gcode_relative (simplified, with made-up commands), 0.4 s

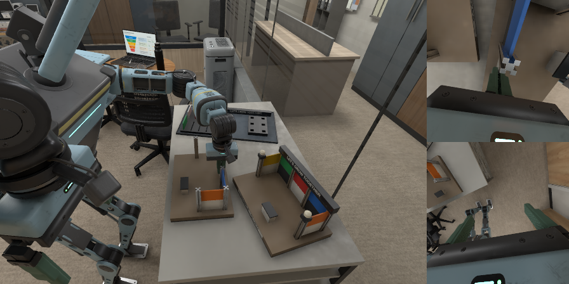R 377 -353 394, 0 1 -100, 0 -100 -1, 110. L 558 88 76, 0 -1 -100, -99 -17 1, 3. Base. Camera 577 -501 699, -6 77 -63, 100 9 1

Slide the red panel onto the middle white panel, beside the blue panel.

T2 G91 G1 X-0.2 Y0.2 Z2.0 A0.2 B0.0 C0.1 S20.5
